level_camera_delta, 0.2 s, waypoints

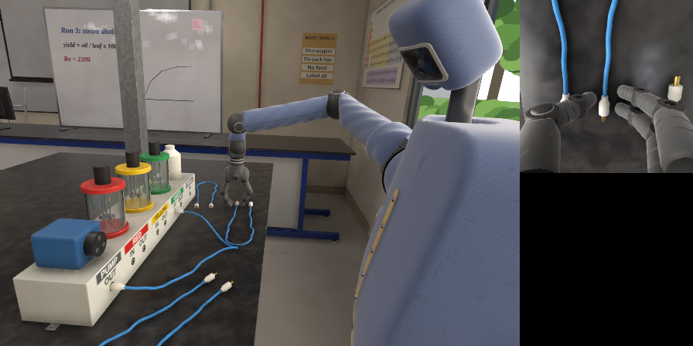R -90 520 1288, 0 100 0, -100 0 1, 30, tips 0 -27 176, 15 26 178, -15 25 178. Base. Camera 1446, 1 28 96, 100 -4 0

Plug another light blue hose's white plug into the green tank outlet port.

R501506499500500500499t500500500i500500500m500501500 B500500500
